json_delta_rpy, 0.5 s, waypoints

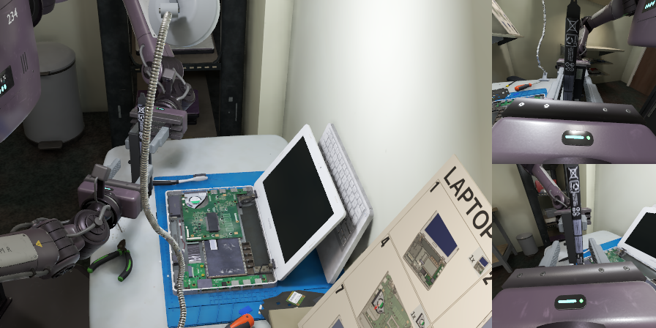R 326 41 169, 4 100 -5, 100 -4 0, 56. L 328 95 191, -4 -100 5, -100 4 0, 40. Base. Camera 718 -893 916, -14 79 -59, 98 21 4

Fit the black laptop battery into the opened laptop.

{"right": {"position": {"x": 1.3, "y": 34.7, "z": -2.1}, "rotation": {"roll": 0.5, "pitch": -0.2, "yaw": 0.4}}, "left": {"position": {"x": 0.0, "y": 0.1, "z": 0.3}, "rotation": {"roll": -0.1, "pitch": 0.0, "yaw": 0.0}, "grip": 0.32}, "base": {"forward": 0.1, "left": 0.1, "turn_left": 0.0}}
